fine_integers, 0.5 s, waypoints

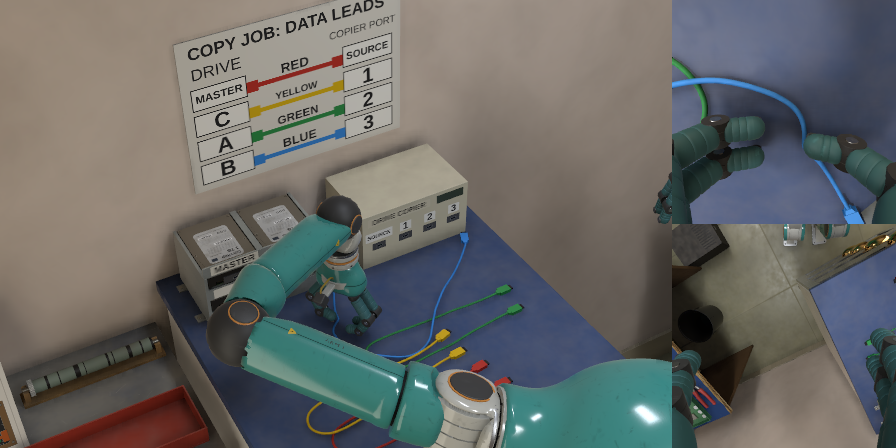R 334 -163 324, 0 0 -100, 0 100 0, 126, tips 0 -75 146, 12 74 147, -12 74 147. L 453 383 12, 0 0 -100, 54 84 0, 26, tips 0 22 130, 12 -21 131, -12 -21 131. Base. Camera -852 406 1290, 78 -1 -63, -4 -100 -4
33435,-16327,32396,26,31413,36,12610,0,-7488,14559,1151,7362,14674,-1151,7362,14674,45292,38271,1238,-8890,-30072,-39,2620,0,2224,12959,1152,-2095,13066,-1151,-2115,13052,0,0,0

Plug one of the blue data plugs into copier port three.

33430,-16333,32397,25,31412,39,12610,0,-7487,14560,1151,7360,14675,-1152,7360,14675,52194,29873,3269,-14291,-27934,80,2665,0,2215,12961,1152,-2113,13065,-1152,-2174,13093,15,1,-1
